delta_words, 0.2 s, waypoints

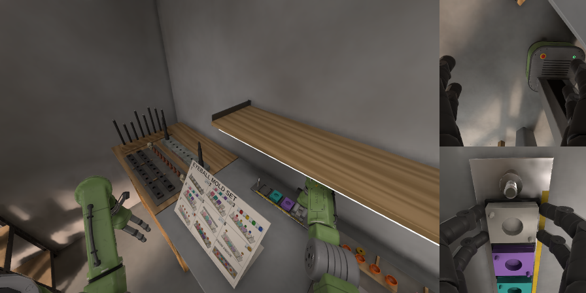R 400 712 421, 1 100 0, -72 0 -70, 61, tips 18 -39 147, 18 38 147, -18 38 147, -18 -39 147. L -354 610 276, 0 100 0, 100 0 -7, 126, tips 18 74 147, 18 -74 147, -18 -74 147, -18 74 147. Base. Camera 747, 0 59 80, 100 0 0

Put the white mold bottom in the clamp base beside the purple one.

R up 1 tipaway 0 open 2t500499500i500501500m500501500r500499500 L right 0 tipaway 0 B500500501
